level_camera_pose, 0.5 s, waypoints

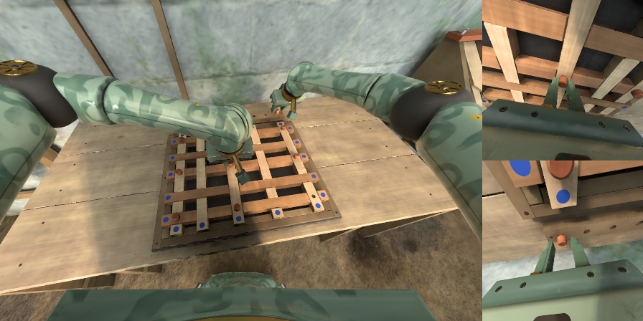R 154 418 571, -12 87 48, -97 0 -25, 31. L -34 406 290, -5 95 30, -99 0 -16, 16. Base. Head 0 54. Camera 454, 0 81 59, 100 0 0
R539605393488587548403500475031 L492601322495595530401500484016 B500500500 E500500

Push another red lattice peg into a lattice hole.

L492604323495595530401500484000 E499501
